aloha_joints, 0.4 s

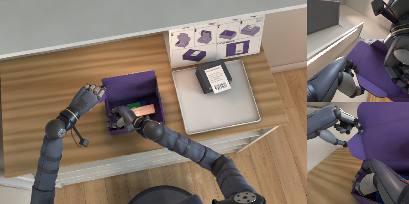R joints 28 9 -47 103 18 -54 74, 522 123 879, 2 77 -63, 100 -2 1, 1, tips 19 34 123, 17 57 123, 7 44 69, -9 41 61, -21 40 56. L joints 32 37 -23 104 80 -43 -49, 607 129 993, 59 -38 -71, -24 76 -61, 29, tips 14 -16 124, 15 -76 125, 6 -43 74, -10 -40 66, -21 -39 60. Torso joints 664. Base. Camera 152 39 2115, 31 -9 -95, -25 -97 1
[0.555, 0.647, -0.395, 1.821, 1.392, -0.759, -0.857, 0.30, 0.014, -0.016, 0.124, 0.015, -0.076, 0.125, 0.006, -0.043, 0.074, -0.010, -0.040, 0.066, -0.021, -0.039, 0.060, 0.484, 0.165, -0.822, 1.798, 0.321, -0.950, 1.298, 0.01, 0.019, 0.034, 0.123, 0.017, 0.057, 0.123, 0.007, 0.044, 0.069, -0.009, 0.041, 0.061, -0.021, 0.040, 0.056, 0.664, 0.000, 0.000, 0.000]

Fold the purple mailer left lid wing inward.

[0.471, 0.591, -0.350, 1.918, 1.099, -0.707, -0.405, 0.28, 0.017, -0.019, 0.124, 0.014, -0.078, 0.126, 0.006, -0.043, 0.075, -0.010, -0.040, 0.066, -0.021, -0.039, 0.060, 0.481, 0.167, -0.826, 1.786, 0.321, -0.952, 1.294, 0.11, 0.015, 0.029, 0.124, 0.015, 0.065, 0.126, 0.007, 0.044, 0.072, -0.010, 0.040, 0.063, -0.021, 0.040, 0.058, 0.664, 0.000, 0.000, 0.000]
